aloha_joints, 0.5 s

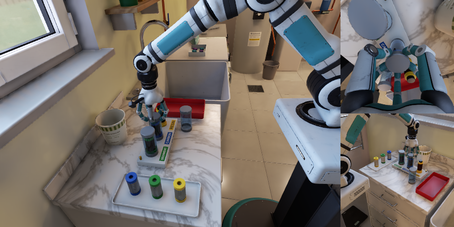R joints 10 36 88 0 55 79, 650 -99 151, 0 0 -100, 2 -100 0, 50, tips 0 -32 146, 32 -11 146, 20 27 146, -19 27 146, -30 -9 145. Torso joints 846. Base. Camera 479 556 650, 12 -80 -59, -99 -9 -8
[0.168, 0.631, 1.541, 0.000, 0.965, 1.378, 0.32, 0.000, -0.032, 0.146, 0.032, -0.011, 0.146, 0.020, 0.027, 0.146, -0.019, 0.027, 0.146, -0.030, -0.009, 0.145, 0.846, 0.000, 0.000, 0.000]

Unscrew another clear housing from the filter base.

[0.169, 0.629, 1.542, 0.002, 0.966, 0.327, 0.22, 0.000, 0.001, 0.127, -0.011, 0.003, 0.117, -0.004, -0.010, 0.117, 0.008, -0.007, 0.117, 0.009, 0.003, 0.118, 0.847, 0.000, 0.000, 0.000]
